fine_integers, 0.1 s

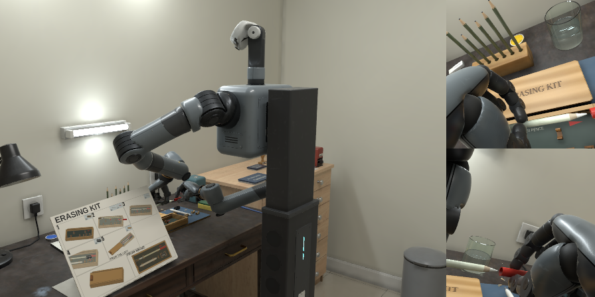R 468 -8 110, 70 9 -71, 68 -38 62, 0, tips 16 37 123, 24 58 124, 6 45 63, -14 43 56. L 471 97 104, -9 -16 -98, -92 -37 14, 0, tips 17 -37 108, 24 -52 110, 6 -45 63, -14 -43 56. Base. Camera -901 1300 696, 64 -75 -19, -76 -65 0
46820,-835,10999,21551,14939,9506,0,1643,3718,12295,2446,5760,12403,560,4524,6297,-1361,4329,5590,47101,9657,10387,24593,-16440,198,0,1694,-3694,10828,2430,-5151,10991,560,-4524,6299,-1359,-4318,5640,0,0,0

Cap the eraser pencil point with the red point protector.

46774,138,10998,21611,14873,9642,0,1855,4453,12066,2350,5038,12130,560,4528,6291,-1342,4338,5593,47078,9642,10403,24563,-16448,212,0,2492,-5879,9715,2329,-2736,8380,560,-4526,6290,-1348,-4321,5632,6,-18,2
